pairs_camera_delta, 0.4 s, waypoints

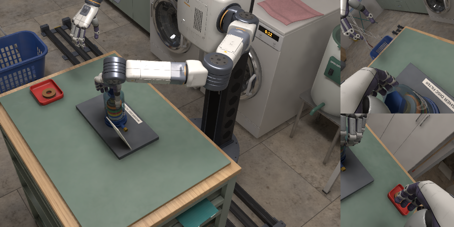R -316 -284 1583, -3 72 69, -56 57 -61, 66, tips 15 6 124, 21 87 125, 4 88 126, -12 88 122, -28 90 109. L -200 -60 1436, -2 72 69, 39 64 -66, 81, tips 14 1 124, 20 -94 125, 3 -94 125, -13 -93 122, -27 -93 108. Base. Camera 2024, 3 -72 -70

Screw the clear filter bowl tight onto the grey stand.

R: position x=+1 y=+0 z=-1 rotation rx=+0.0 ry=-0.1 rz=+0.1 grip=-1 thumb thumb_x=+0 thumb_y=+0 thumb_z=+0 index index_x=+0 index_y=+0 index_z=+0 middle middle_x=+0 middle_y=+0 middle_z=+0 ring ring_x=+0 ring_y=+0 ring_z=+0 little little_x=+1 little_y=+0 little_z=+0 | L: position x=+1 y=-2 z=+0 rotation rx=+1.7 ry=-33.8 rz=-32.3 grip=-1 thumb thumb_x=+1 thumb_y=-1 thumb_z=+0 index index_x=+1 index_y=+0 index_z=+0 middle middle_x=+0 middle_y=-1 middle_z=+0 ring ring_x=+0 ring_y=-2 ring_z=+0 little little_x=-1 little_y=-3 little_z=-1 | base forward=+0 left=+0 turn_left=+0.0
